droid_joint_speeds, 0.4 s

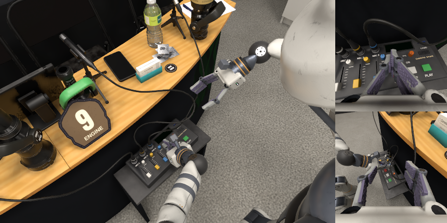R joints 88 63 91 101 -57 -33 121, 462 -151 293, 29 75 -59, 93 -36 0, 71. L joints 55 8 95 69 -15 56 88, 497 -7 71, 77 -8 -64, -11 -99 -1, 0. Torso joints 400. Camera 155 253 925, 44 -36 -82, -67 -74 -3

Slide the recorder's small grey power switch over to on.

[0.00, 0.00, 0.00, 0.00, 0.00, 0.00, 0.00, 0.41, 0.02, -0.14, -0.01, -0.15, 0.00, 0.00, 0.01, 1.00, 0.000]
